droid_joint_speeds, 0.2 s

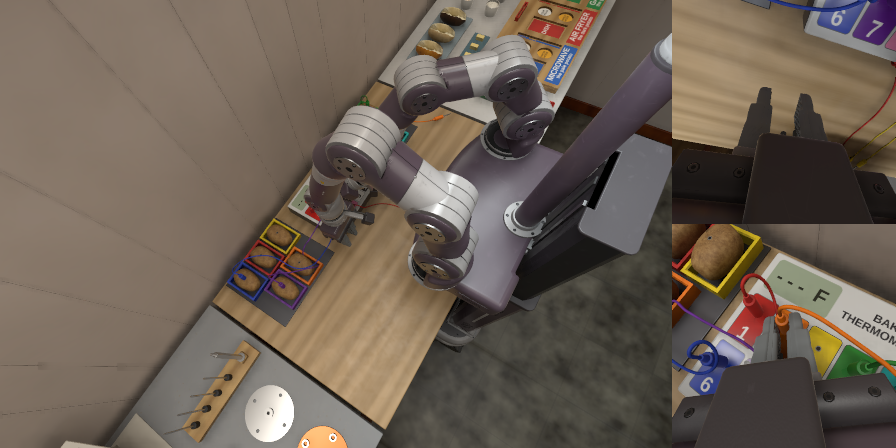R joints -40 31 48 91 1 -42 -2, 444 131 70, 61 50 -62, 65 -76 2, 12. L joints 5 12 31 120 0 29 0, 294 210 117, -20 -2 -98, 10 -100 0, 25. Torso joints 773. Base. Camera 49 451 1017, 30 -26 -92, -83 -54 -12

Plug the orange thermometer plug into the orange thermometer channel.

[0.00, 0.14, 0.03, -0.10, 0.00, -0.06, 0.00, 1.00, 0.01, 0.01, 0.00, -0.01, 0.00, 0.01, -0.01, 0.73, -0.001, 0.000, 0.000, 0.00]
